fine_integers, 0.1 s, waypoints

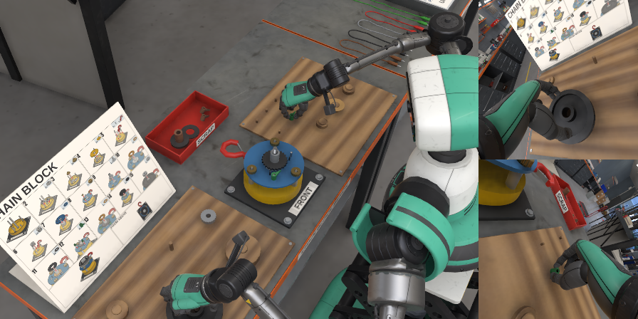R 509 -172 907, 12 -17 -98, 85 53 1, 2, tips 15 33 125, 16 57 126, 6 43 73, -10 40 65, -21 39 59. L 376 492 967, 0 -1 -100, -95 -32 0, 74, tips 15 -2 124, 24 -91 125, 7 -91 125, -10 -40 66, -22 -40 60. Base. Camera 23 837 2048, 35 -53 -77, -83 -56 0
50867,-17236,90722,14307,25801,-1355,215,1501,3312,12475,1623,5716,12595,645,4338,7319,-963,4050,6539,-2101,3940,5914,37562,49162,96729,25502,-18272,49,7438,1474,-175,12439,2413,-9096,12535,652,-9130,12514,-954,-4049,6618,-2166,-3958,5960,0,0,0

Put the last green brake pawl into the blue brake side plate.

50856,-17371,90888,14213,25831,-1322,0,1601,4512,12075,1823,4516,12195,645,4332,7078,-964,4047,6299,-2001,3940,5614,37563,49160,96738,25523,-18384,112,7513,1479,-184,12441,2410,-9114,12534,649,-9147,12516,-953,-4048,6625,-2154,-3959,5969,-8,-8,3
